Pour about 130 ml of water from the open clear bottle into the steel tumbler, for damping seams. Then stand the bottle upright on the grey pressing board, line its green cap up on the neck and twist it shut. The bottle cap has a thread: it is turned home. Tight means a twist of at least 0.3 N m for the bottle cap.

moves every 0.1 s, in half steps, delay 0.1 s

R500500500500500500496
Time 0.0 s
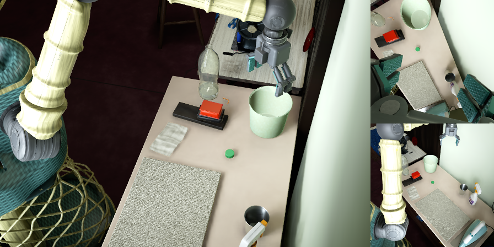C550 R553724479500600500554500416112e435651498

R494502507500500498500
R488508516503500497500
R478518534506500491500
R468530554509500488500
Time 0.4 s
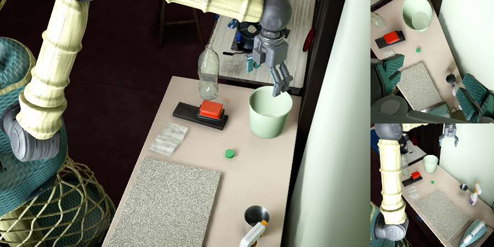C550 R551727482503600503554500416108e431649499

R456538568510500484500e434482530
R450544579513500480500e425482533
R447546582513500478500
R449546581513500478500
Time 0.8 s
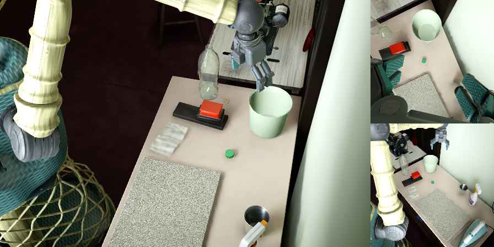C550 R541736498517598511554500416108e416646505

R449546581513500480500
R449548583515498481500e437486509
R447548582515498481500
R447546581515500481500
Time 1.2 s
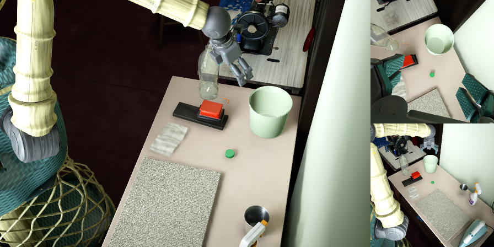C550 R530747516532593520555500416108e402643507

R449546581515500479500
R449548581515498479500e468484468
R449548581515498481500e486484454
R449548583515500481500e513480425
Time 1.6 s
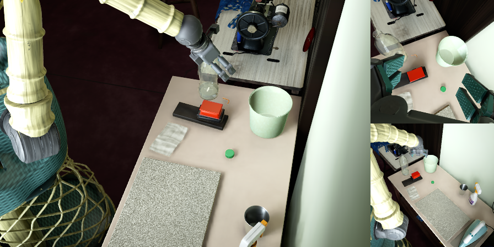C550 R519757534546584530555500416108e395640502

R455540572512500482500e537480406
R463532557509498486500e561486393
R468528550509498488500e586494380
R470528551511498488500e607508378
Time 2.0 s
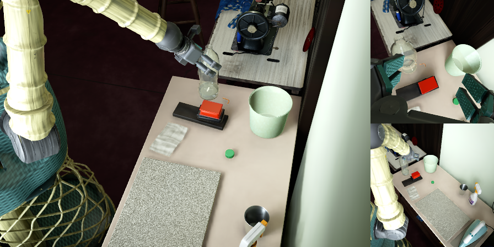C550 R510765548555576535555499416108e406637482

R464534560511498486500e623524396
R457540574514498483500e632540431
R452546577515502479500e630550478
R455546574515508477500e610552529
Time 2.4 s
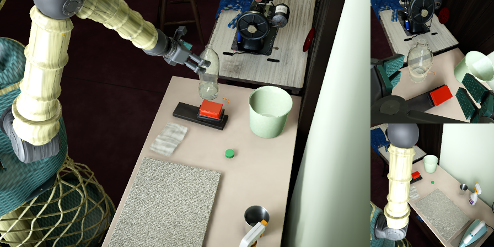C550 R501774562564565541554499416108e432644469

R465544558514516474500e576546574
R473542539511522476500e543540604
R480538524509526477500
R489534514509528477500
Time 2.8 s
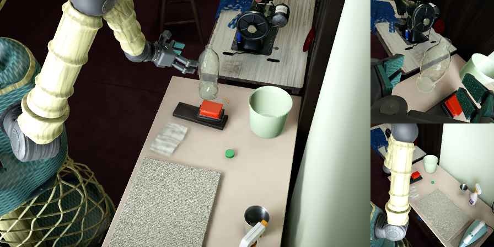C550 R495783571580549534540499408108e442652490

R494530507509530479500
R498526502506530483500
R498518500505522487500
R496512499502514490500
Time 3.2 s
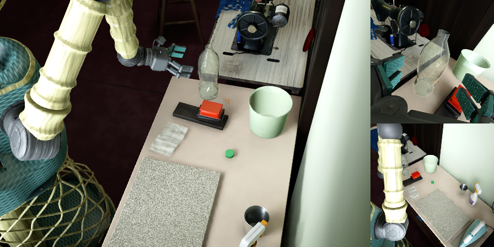C550 R494789572591536519520500402108e440659510

R498506498501508494500
hold
hold
hold
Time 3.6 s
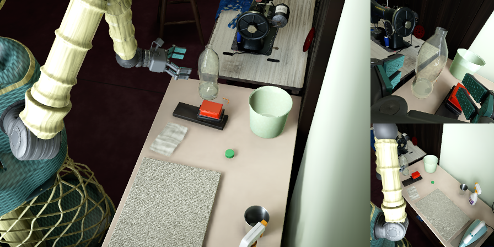C550 R494789572593534516517500401108e440660514

R510504502
R521508507
R538516513
R550520515
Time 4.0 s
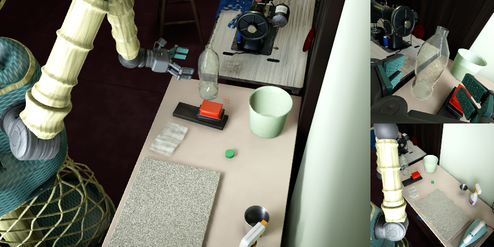C550 R498791573593534516517500401108e442662515

R555522512e538526502
R553520510
R552520507
R549518511
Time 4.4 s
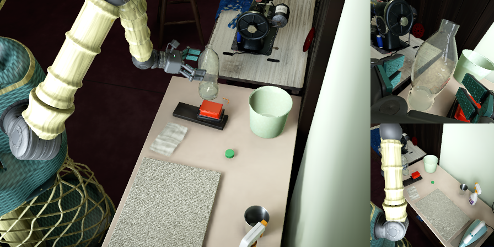C550 R510796576593534516517500401108e450668516

R539514507
R528508504
R512504503
hold
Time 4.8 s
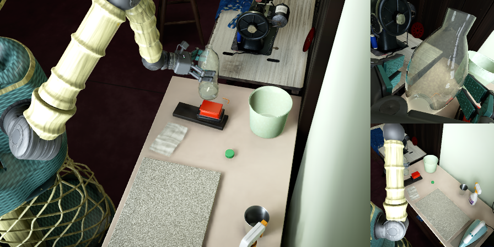C550 R517798577593534516517500401108e453671516

R500500500
hold
R500498500500500500467
hold
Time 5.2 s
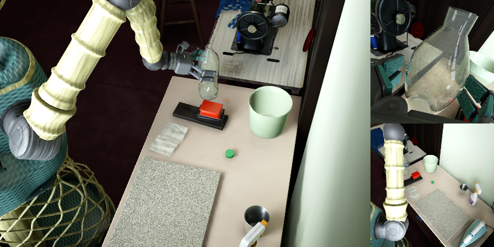C550 R517798577593534516517500401104e453671516

R498500500
hold
R500500500
R500488500
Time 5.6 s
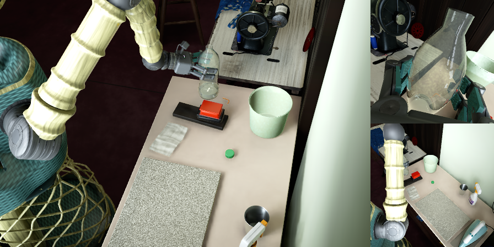C550 R517798577593534516517500401078e453670516

R500470500
R498440500500500500496
R498414500
R500398492500504500500e452440440
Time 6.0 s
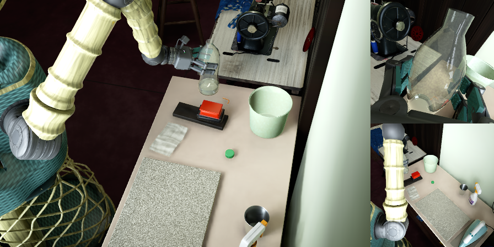C550 R517787577593534516517500401078e447663510

R500394482500506500500
R501400469500508498500
R500414463500510498500
R500440471500508500500
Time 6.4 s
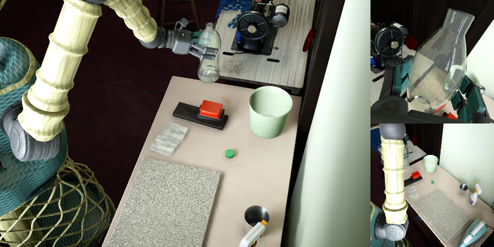C550 R516766571593534511511500401078e436651497

R502464482500506500500
R502484490
hold
hold
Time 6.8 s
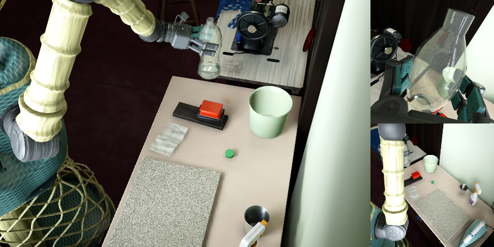C550 R517761568594534508509500400078e433648493

hold
R499502487500504502500
R498506471497508505500
R500514445492514508500
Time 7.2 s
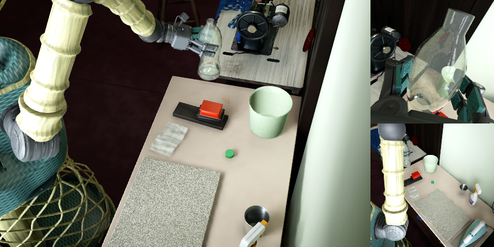C550 R517762565593536505506499400078e432648492

R501520422487520512500
R500524406484524515500
R500526398484528519500e504496472
R501528394484530519500
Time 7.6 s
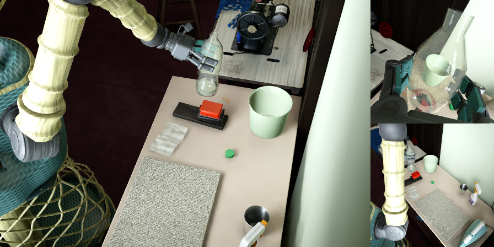C550 R517767546588546486490487401078e432647488

R501528394484530519500
R499528393484530519500
R499528393484530519500
R499528391484530519500
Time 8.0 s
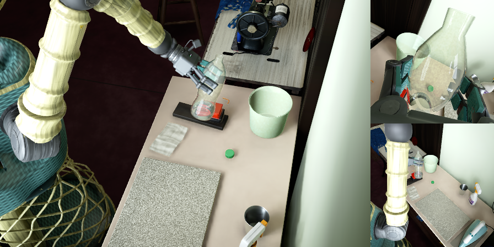C550 R517774523575554462473473408078e435647483

R501528394484530519500
R499526393484530519500
R499528393484528519500
R499528393484528519500
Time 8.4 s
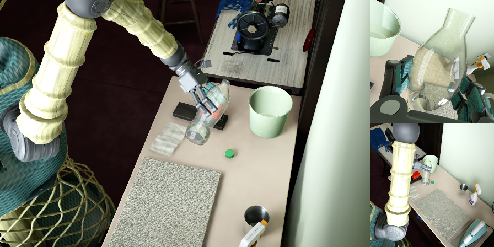C550 R518780500557557441459458419078e441650478

R499526393482530518500
R499526395482530518500
R499528395484528519500
R499528395484528519500
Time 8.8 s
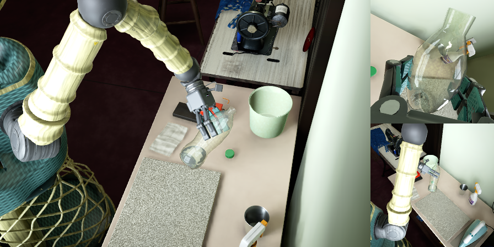C550 R518786477535555424451442435078e450654473

R499526393482530518500
R501526396482530518500
R501526396484528519500
R499528395484528519500
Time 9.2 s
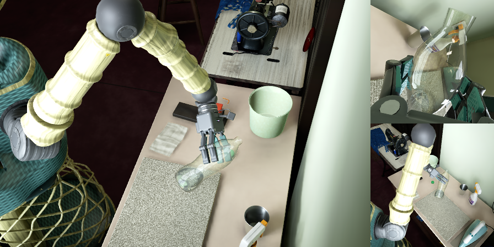C550 R518792454510548413448428454078e460662468

R499528395483526521500
R500530398483524523500
R500532400487520524500
R500536408490512525500
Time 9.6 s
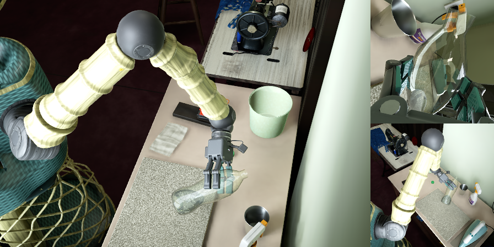C550 R518799431486537408454416472078e472672462

R499534420492506525500e540544476
R498526444495504521500e530534484
R499516469499502514500
R499506485
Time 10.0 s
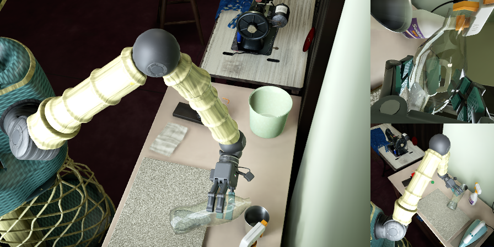C550 R518806418478532408466409477078e479679458

R499498496500498502500
hold
R500498502500500502500
R500500502501500504500
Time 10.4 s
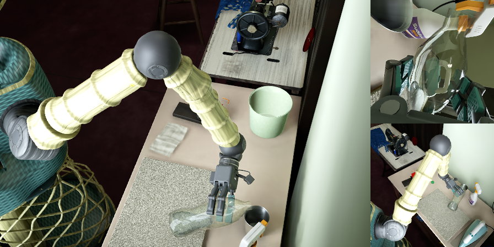C550 R518806417478531408467409477078e479680457

R498500502501500515500
R496498501499500524500
R496498501497500532500
R498496502498500536500
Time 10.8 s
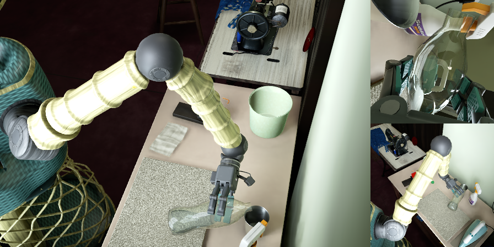C550 R517806417473526407485404477078e481682457

R500494500500500539500
R502490500500500537500
R502490500498500528500
R502492502498500520500
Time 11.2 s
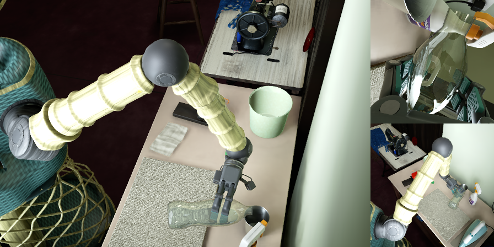C550 R518804417468519407507403478078e484686457

R500492502499500514500
R500492500500500510500
R500492500500500508500
R500494500498500508500
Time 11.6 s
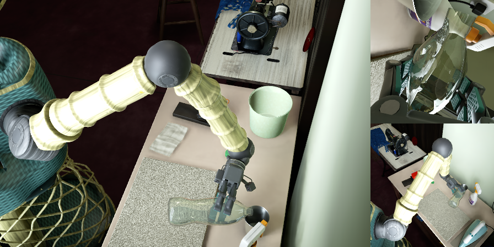C550 R518803417466516407516404478078e484687457

R500496500499500506500
R500496500
R500496502500500502500
R500496502
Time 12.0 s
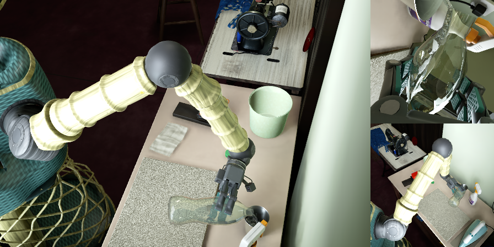C550 R518803417466514407519404479078e485687458

R500496502500500502500
R500496500502500502500
R500496500502500502500
R500496500500500502500
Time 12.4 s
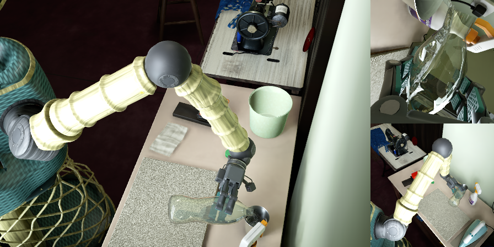C550 R518802417465514407520405478078e484687457

R500498502499500504500
R500498502
R500496500500500502500
R500496500500500502500
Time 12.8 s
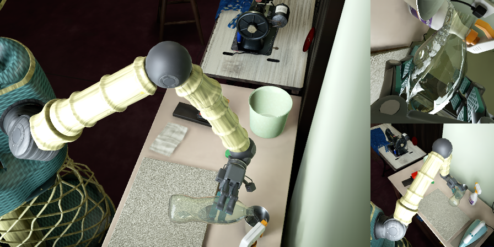C550 R519802417465513407522405478078e485687457

R500496502499500504500
R500496502499500504500
R500496500499500504500
R500496500499500504500
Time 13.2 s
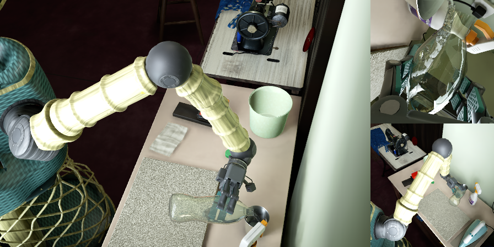C550 R519801417465511407525406479078e485688458

R500494500501500504500
hold
R500494500499500504500
R500496502499500504500
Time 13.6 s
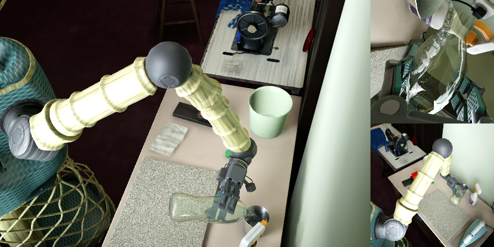C550 R519801417464511407528406478078e485688458

hold
hold
hold
R500498500
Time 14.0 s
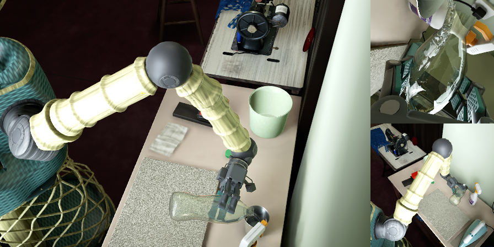C550 R519801417464511407528407478078e485688458

hold
hold
hold
hold
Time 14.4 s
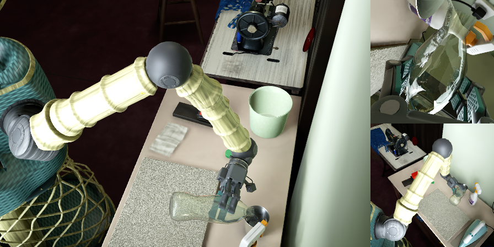C550 R519801417464511407528407478078e485688458

hold
hold
hold
hold
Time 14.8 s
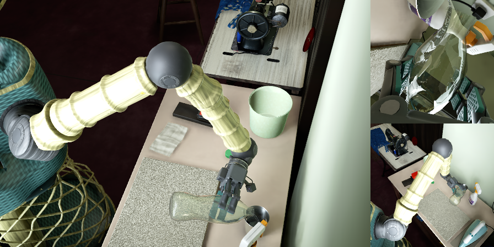C550 R519801417464511407528407478078e485688458

hold
hold
hold
hold
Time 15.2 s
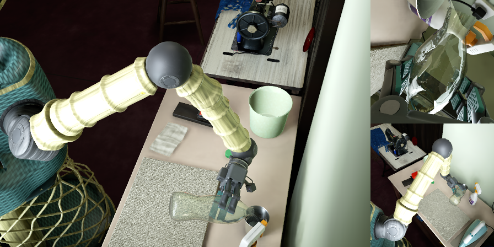C550 R519801417464511407528407478078e485688458

hold
R498500502499500494500
R496502501501500486500
R494506501501500476500
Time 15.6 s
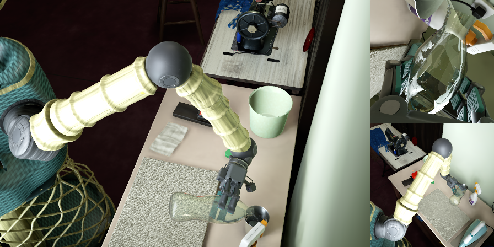C550 R519801417465512407524405478078e485687457

R494508501501500467500
R493506505500500463500e487480505
R490504508500500463500
R489498514500500463500
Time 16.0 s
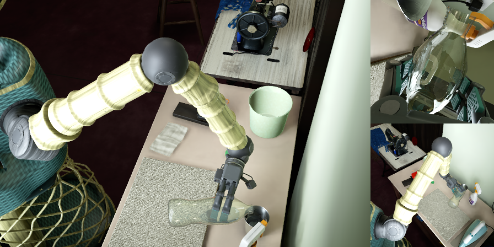C550 R517803418470522407495403478078e482683458

R489492520502502462500
R488484528500502461500
R486476534500502463500
R486472538500502463500
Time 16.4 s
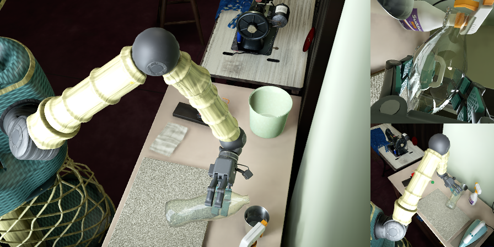C550 R515800424476530408470407478078e476676460

R485472540500504463500
R485472540498504463500
R485474540498502465500
R485476540498502465500e465470539
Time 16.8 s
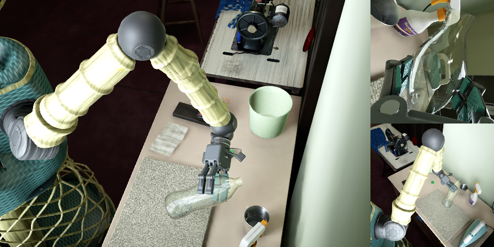C550 R512794432484535408445419479078e468668466

R487478540498504463500e464472541
R487480540500504463500e465474539
R485482540500502465500e467476538
R486484538498502465500
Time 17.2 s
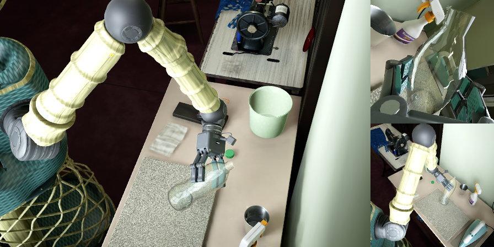C550 R509790441492538408424438481078e460662475

R485488540498502463500
R487492540500502463500
R485494540500502463500
R486498538498504463500
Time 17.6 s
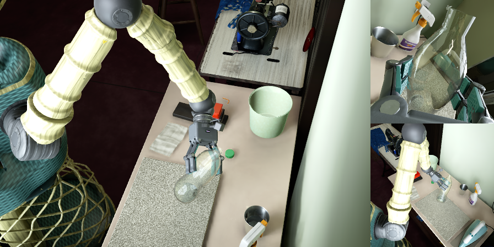C550 R506788449502538408409462483078e454659485

R485500540498504465500
R487502540500502465500
R486504538500502465500
R489512530499502469500
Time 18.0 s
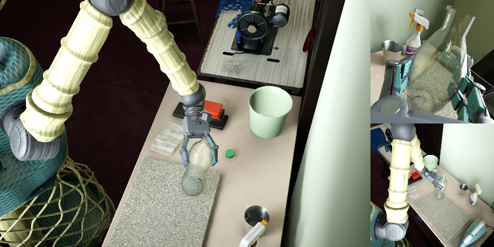C550 R503789458510536407402489485078e449659497

R492518525499502477500
R495522513501500488500
R497520503501500496500
R498512500
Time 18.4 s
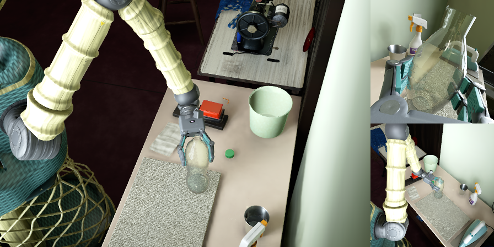C550 R502793461514534407401500485078e450662504

R500504500
hold
hold
hold
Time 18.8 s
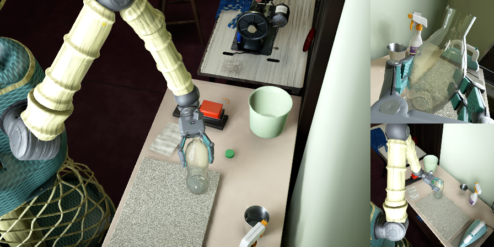C550 R502794461513534407401500486078e450662504

hold
hold
hold
hold
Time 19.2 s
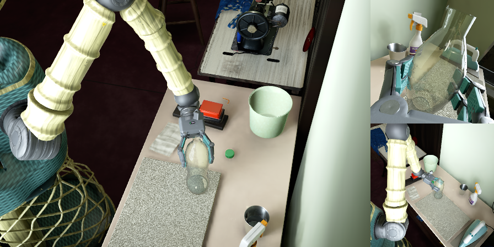C550 R502794461513534407401500486078e450662504

R500488500
R501476496499500504500
R504472482500498516500
R511478470502498529500
